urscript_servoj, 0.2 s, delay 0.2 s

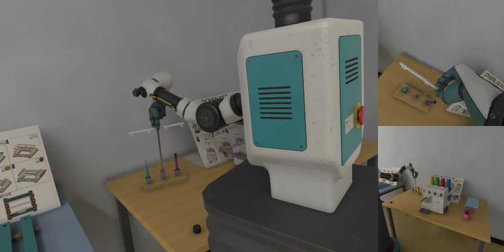R joints 63 -1 51 -16 -78 24, 716 -263 988, -1 0 -100, 91 -42 -1, 1, tips 15 37 124, 24 53 125, 6 53 125, -9 40 59, -21 40 53. Torso joints 332. Base. Camera -196 513 1277, 66 -71 -25, -75 -66 -10
servoj([1.1077, -0.0181, 0.8880, -0.2768, -1.3627, 0.4186])
rq_move(252)
set_thumb([0.015, 0.037, 0.124])
set_index([0.024, 0.053, 0.125])
set_middle([0.006, 0.053, 0.125])
set_ring([-0.009, 0.040, 0.059])
set_little([-0.021, 0.040, 0.053])
set_torso([0.332])
set_base([0.000, 0.000, 0.0000])

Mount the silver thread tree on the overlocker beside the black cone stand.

servoj([1.1175, -0.0157, 0.8863, -0.2740, -1.3701, 0.4151])
rq_move(255)
set_thumb([0.016, 0.046, 0.122])
set_index([0.023, 0.050, 0.123])
set_middle([0.006, 0.049, 0.123])
set_ring([-0.010, 0.041, 0.057])
set_little([-0.021, 0.041, 0.051])
set_base([0.000, 0.000, -0.0004])
